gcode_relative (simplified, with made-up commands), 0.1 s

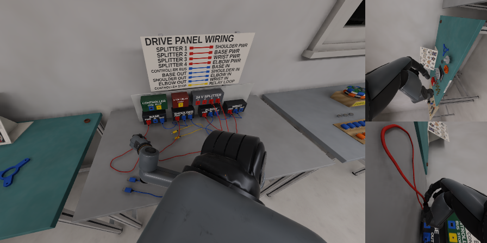R 473 -331 51, 28 -72 -63, 96 20 20, 2, tips 17 33 107, 25 57 109, 6 45 65, -13 42 58. L 517 392 286, 66 41 -64, -64 74 -19, 15, tips 17 -24 123, 25 -69 125, 6 -44 75, -13 -40 66. Base. Head -62 44. Camera 89 -72 598, 34 -63 -69, -88 -47 0

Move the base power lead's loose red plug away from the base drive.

T1 G91 G1 X16.9 Y16.9 Z0.4 A-0.2 B0.0 C0.8 S0.0
T2 G91 G1 X0.0 Y0.0 Z0.0 A0.0 B0.0 C0.0 S15.5
